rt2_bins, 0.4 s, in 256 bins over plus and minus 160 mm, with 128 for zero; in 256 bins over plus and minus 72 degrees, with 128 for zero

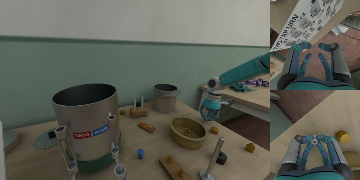R 369 -670 32, 0 1 -100, -4 100 1, 13, tips 0 -14 123, 12 0 123, 0 13 123, -14 0 123. L 354 353 332, 0 -1 -100, -10 -100 1, 30, tips 0 22 123, 22 0 123, 0 -22 123, -22 0 123. Base. Camera 156 -47 399, 80 -48 -35, -51 -86 0

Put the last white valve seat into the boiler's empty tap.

0 118 159 162 128 128 130 255 128 128 128 128 128 128 128 128 128 128 128 128 128 128 128 128 128 128 194 128 128 128 128 128 128 128 128 128 128 128 128 128 128 128
